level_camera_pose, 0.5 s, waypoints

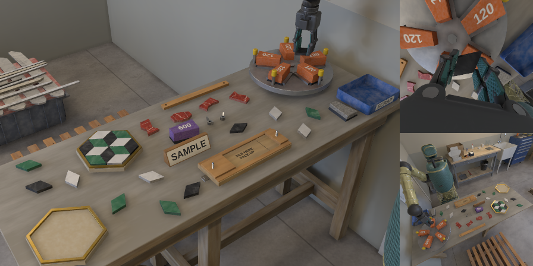R 403 855 1630, 1 100 0, 84 -1 -54, 42. Base. Camera 1039, 0 62 79, 100 0 0
R601714657501600500584499446042 B500500500

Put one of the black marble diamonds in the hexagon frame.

R601714657501600500584499446037 B500500525
